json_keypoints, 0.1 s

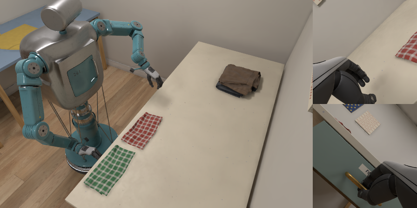R 406 -248 678, 79 1 -62, 62 1 79, 0, tips 15 44 123, 21 53 125, 4 50 124. L 458 281 889, 17 0 -99, -99 0 -17, 29, tips 15 -25 124, 21 -69 125, 4 -69 126. Base. Camera 1034 -692 1852, -36 61 -71, 86 51 0
{"right": {"points": [311.9, -249.9, 752.5, 399.9, -248.3, 670.3, 412.3, -248.1, 686.0], "thumb": [15.1, 43.9, 123.0], "index": [20.8, 52.6, 124.8], "middle": [3.9, 49.8, 124.1]}, "left": {"points": [437.4, 281.3, 1007.2, 433.2, 281.0, 884.7, 482.0, 280.9, 893.1], "thumb": [14.9, -24.9, 124.2], "index": [20.7, -69.3, 125.3], "middle": [4.1, -69.4, 125.6]}, "base": [0.0, 0.0, 0.000]}

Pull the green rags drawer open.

{"right": {"points": [300.4, -249.9, 755.3, 388.4, -248.1, 673.1, 401.1, -247.9, 689.3], "thumb": [19.2, 69.8, 109.3], "index": [19.3, 35.0, 115.4], "middle": [4.7, 42.7, 119.9]}, "left": {"points": [435.7, 281.4, 1007.6, 431.8, 281.0, 885.2, 480.5, 281.0, 893.5], "index": [20.7, -69.5, 125.5], "middle": [4.1, -69.3, 125.6]}, "base": [-0.2, -0.3, 0.000]}
